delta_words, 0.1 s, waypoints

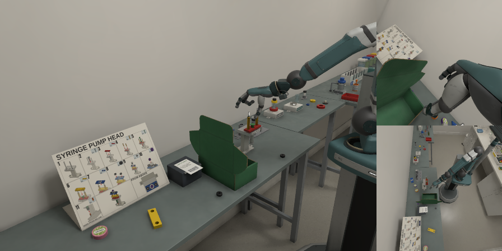R 234 442 1173, -40 91 10, -80 -40 44, 52, tips 15 1 124, 15 92 125, 6 44 74. Base. Camera 763, -2 39 92, 100 4 0

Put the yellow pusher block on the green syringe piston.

R left 34 up 1 near 75 tipaway 1 ccw 10 tipleft 4 close 1t500500500i500500500m500500500 B500500500
